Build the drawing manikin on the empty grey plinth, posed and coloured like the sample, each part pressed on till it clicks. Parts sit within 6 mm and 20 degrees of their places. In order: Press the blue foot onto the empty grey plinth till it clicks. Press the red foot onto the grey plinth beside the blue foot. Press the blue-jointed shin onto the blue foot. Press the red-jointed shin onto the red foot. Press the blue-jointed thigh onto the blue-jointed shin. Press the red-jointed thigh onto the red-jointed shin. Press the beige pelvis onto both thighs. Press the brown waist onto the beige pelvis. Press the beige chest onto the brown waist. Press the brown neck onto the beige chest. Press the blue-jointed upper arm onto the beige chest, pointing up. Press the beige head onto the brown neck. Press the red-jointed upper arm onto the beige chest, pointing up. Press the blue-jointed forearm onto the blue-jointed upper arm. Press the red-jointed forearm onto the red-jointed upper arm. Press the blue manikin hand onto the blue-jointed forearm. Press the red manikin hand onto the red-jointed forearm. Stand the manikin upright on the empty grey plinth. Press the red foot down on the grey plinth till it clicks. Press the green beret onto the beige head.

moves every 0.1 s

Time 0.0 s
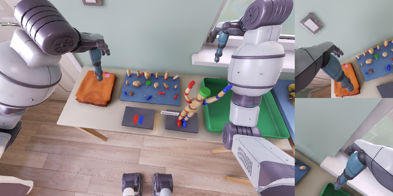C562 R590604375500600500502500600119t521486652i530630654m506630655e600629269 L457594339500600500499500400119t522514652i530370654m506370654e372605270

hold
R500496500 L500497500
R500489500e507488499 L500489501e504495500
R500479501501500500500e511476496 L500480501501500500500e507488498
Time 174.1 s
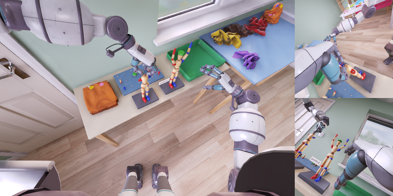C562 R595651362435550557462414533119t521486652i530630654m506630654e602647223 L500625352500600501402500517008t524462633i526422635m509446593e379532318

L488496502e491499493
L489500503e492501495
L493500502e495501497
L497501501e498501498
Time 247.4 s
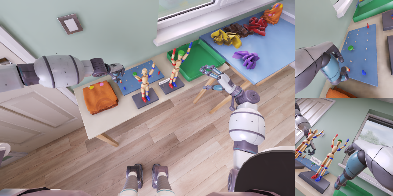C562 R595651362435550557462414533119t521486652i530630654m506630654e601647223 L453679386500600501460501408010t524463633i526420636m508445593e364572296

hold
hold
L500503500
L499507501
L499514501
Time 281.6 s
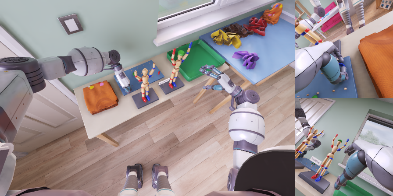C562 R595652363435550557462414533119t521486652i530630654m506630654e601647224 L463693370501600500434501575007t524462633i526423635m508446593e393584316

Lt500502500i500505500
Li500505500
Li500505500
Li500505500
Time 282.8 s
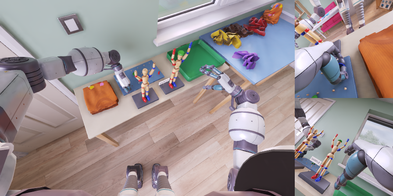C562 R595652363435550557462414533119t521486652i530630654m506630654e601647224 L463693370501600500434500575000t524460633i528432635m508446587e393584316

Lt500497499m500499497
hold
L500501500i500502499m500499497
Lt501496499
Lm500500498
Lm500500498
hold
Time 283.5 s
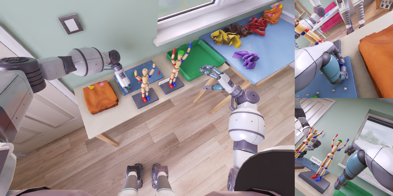C562 R595652363435550557462414533119t521486652i530630654m506630654e601647224 L463694370501600500434501575001t524460633i528432635m508445581e393584316

hold
L500496500t501494498i501505498
L500489500t501492497i501507497m500500499
L501478500
L503468501t501492497i502508496m500499498
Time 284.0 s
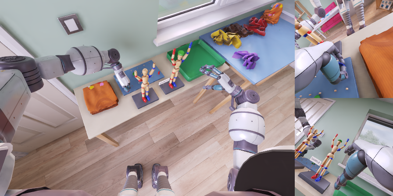C562 R595652363435550557462414533119t521486652i530630654m506630654e601647224 L463689369501600500434500575000t524459633i527433635m508445580e391582315

L506458502e490477503
L510452503e491474506
L515448504500501500500e494474507
L518449502e497478507
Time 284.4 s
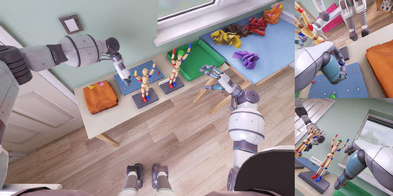C562 R595652363435550557462414533119t521486652i530630654m506630654e601647224 L467671371501600501434500576000t524459633i529433636m508444579e387573317

L519448501499501500500e499478507
L519448499499501500500e500478507
L519450497499502500500e500479506
L520449497e500479506
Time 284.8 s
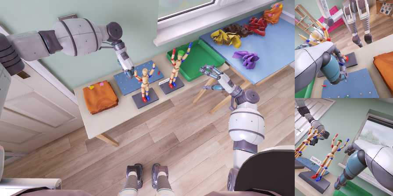C562 R595652363435550557462414533119t521486652i530630654m506630654e601647224 L474649370500600501436500577000t524459633i529433636m508444579e386564320

L521450495e501479506
L522451493499501500500e503480507
L523451493e505479507
L525452492e507480508
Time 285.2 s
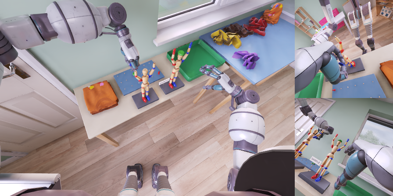C562 R595652363435550557462414533119t521486652i530630654m506630654e601647224 L483629368500600501437500578000t524459633i529433636m508444579e387555322

L529456490e510482509
L533459489499501499500e513484511
L539465488e518486513
L543471487e522489514
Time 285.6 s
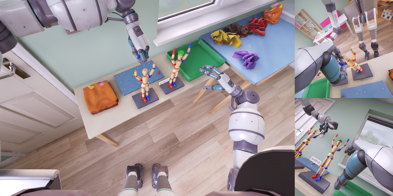C562 R595652363435550557462414533119t521486652i530630654m506630654e601647224 L497612363501600500438500578000t524459633i529433636m508444579e392547326

L544481487500499500500e524493513
L540489488e523496511
L529497490e517500508
L517502494e510502505
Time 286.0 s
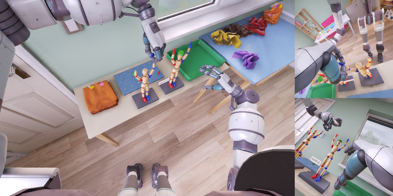C562 R595652363435550557462414533119t521486652i530630654m506630654e601647224 L512606359500600500437500578000t524459633i529433636m508444579e401545332

L507503498
hold
hold
hold
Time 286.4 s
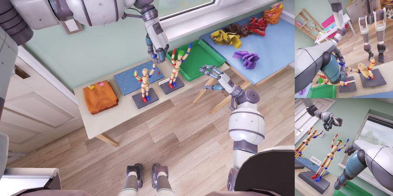C562 R595652363435550557462414533119t521486652i530630654m506630654e601647224 L514607358501600500437500578000t524459633i529433636m508444579e403546332

hold
hold
L500501500499499499500
L499502500496494499500
L498503500493489498500
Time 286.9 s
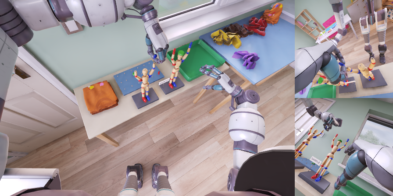C562 R595652363435550557462414533119t521486652i530630654m506630654e601647224 L514607358502600498435502576000t524459633i529433636m508444579e402547331

L497504500491486497500
L497505500491486497500
L498504500494490498500
L500504499497495499500t503492497
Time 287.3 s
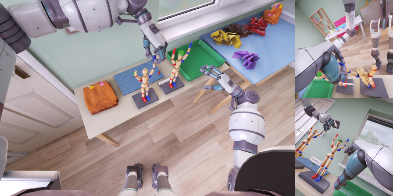C562 R595652363435550557462414533119t521486652i530630654m506630654e602647224 L514608357506599488423512563000t524459633i529433636m508444579e398551329

L501503500e498499499
L501503500
L500502500
L499504499t501495498i500506497
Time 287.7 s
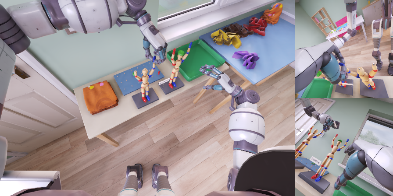C562 R595652363435550557462414533119t521486652i530630654m506630654e601647224 L514610357507599487422513561000t525459633i529433636m508444579e397551329

L499503500t501497499i500504498
L500503500m500500501
L500504500
L500506500m500501501
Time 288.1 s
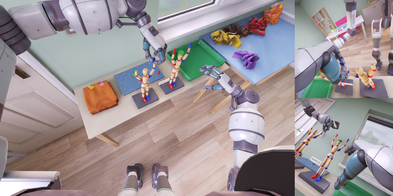C562 R595652363435550557462414533119t521486652i530630654m506630654e601647224 L514611357507599487422513561001t525459633i528433636m508444579e397552329

L500506501
L500505500
L500503500
Lt500496499i500504498
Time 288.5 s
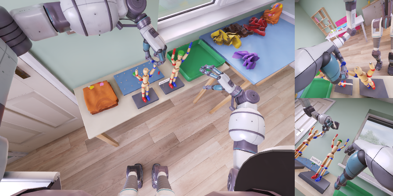C562 R595652363435550557462414533119t521486652i530630654m506630654e601647224 L514613357507599487422513561000t525459633i528434635m508445580e397553329

Li500503498
hold
hold
L500497500
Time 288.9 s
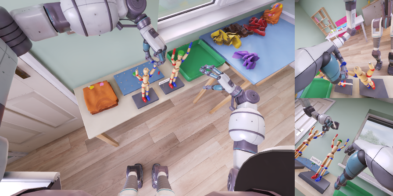C562 R595652363435550557462414533119t521486652i530630654m506630654e601647224 L514613357507599487422513561000t525459633i528433635m508445580e397553329

L500494500
L500490501501500500500
L501488500501502500500
L501490500503506501500
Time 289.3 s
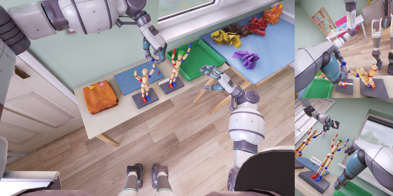C562 R595652363435550557462414533119t521486652i530630654m506630654e601647224 L514609357507599488422513562000t525459633i528433635m508445580e397552329

L502495500506509502500e509489506
L503497500508512502500e511487507
L503497500507513502500
L502498500506510502500
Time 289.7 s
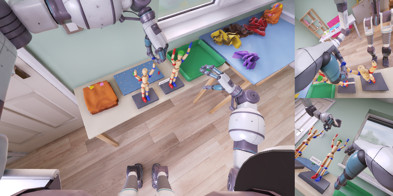C562 R595652363435550557462414533119t521486652i530630654m506630654e601647224 L514608357504600495431506572000t525459633i528433635m508445580e401548331

L501500500504506502500
L501500500502503501500
hold
hold
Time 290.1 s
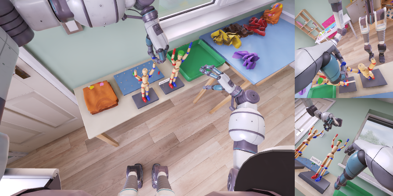C562 R595652363435550557462414533119t521486652i530630654m506630654e601647224 L515608358501600500437501577000t525459633i528433635m508445580e403547332

hold
hold
L500495500500500501500
L500490500499499502500
L500489500496496505500
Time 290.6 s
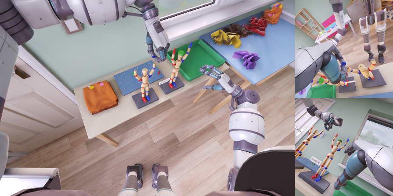C562 R595652363435550557462414533119t521486652i530630654m506630654e601647224 L515605358500600499436500577000t525459633i528433635m508445580e403545332

L500493500493494509500
L501497501490492512500
L501499502489491513500e521491508
L500501502488491514500
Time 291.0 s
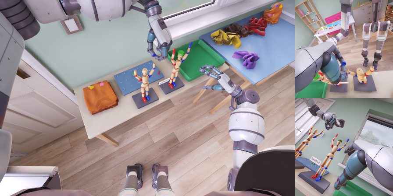C562 R595652363435550557462414533119t521486652i530630654m506630654e601647224 L514604358486598486429500570000t525459633i528433635m508445580e409543335

L500501502488491513500
L500502501487491513500
L499502502487492513500
L499500503487492512500e519501506
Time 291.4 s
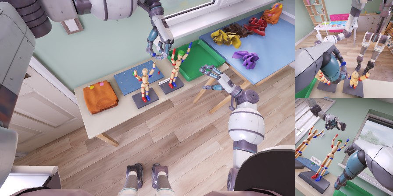C562 R595652363435550557462414533119t521486652i530630654m506630654e601647224 L513604358470589464420497560000t525459633i528433635m508445580e418543338

L499502502486492511500t500496499
L499502501486491511500t499497499
L499502501485491511500
L498502502485491510500i501503499e513508503
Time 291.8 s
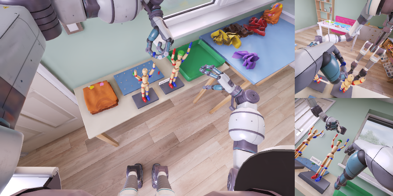C562 R595652363435550557462414533119t521486652i530630654m506630654e601647224 L513604357464574443413496550000t524459633i528433635m508445580e424545339

L498504502485492509500i501504499
L498503502488493507500i501503499
L499504500491495506500
L499503500495497503500
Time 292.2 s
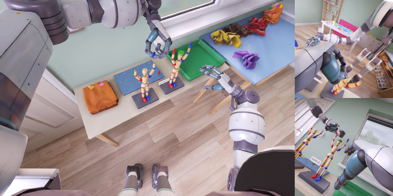C562 R595652363435550557462414533119t521486652i530630654m506630654e601647224 L512604357463560429410495543000t524459633i528434635m508445580e427549339

hold
L500500500m500500501
Lt501497498
hold
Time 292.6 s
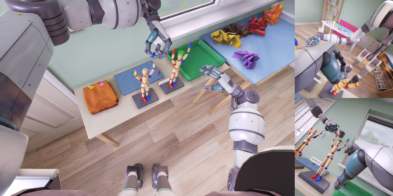C562 R595652363435550557462414533119t521486652i530630654m506630654e601647224 L512605357463560429410495542000t524459633i528434635m508445581e428550339

hold
L501501499500500501500
L502503498501500502500
L502504497502500503500
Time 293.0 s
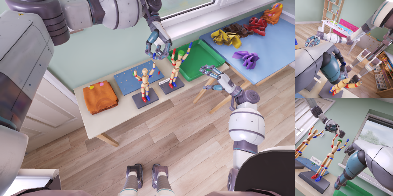C562 R595652363435550557462414533119t521486652i530630654m506630654e601647224 L512605357462559429410493542000t524459633i528434635m508445581e428550339

L502505497502500503500
L501505498502500503500
L501506499
L501506499
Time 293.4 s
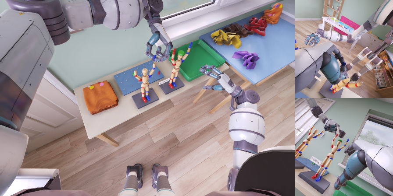C562 R595652363435550557462414533119t521486652i530630654m506630654e601647224 L513607356460560430410489542000t524459633i528434635m508445581e428549340

L501507499
L500505500
hold
hold
hold
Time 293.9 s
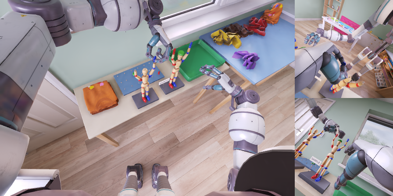C562 R595652363435550557462414533119t521486652i530630654m506630654e601647224 L513609356460560430410489542000t524459633i528434635m508445581e429551339

L500501500
Le502496500
L500502501
L500501501
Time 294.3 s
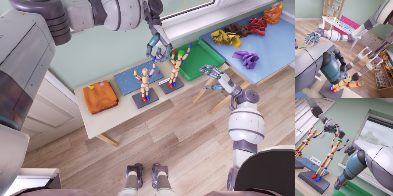C562 R595652363435550557462413533119t521486652i530630654m506630654e601647224 L513610357460560430410489542000t524459633i528434635m508445581e429550340

L500504500
L500503500
L500502500
L500503500
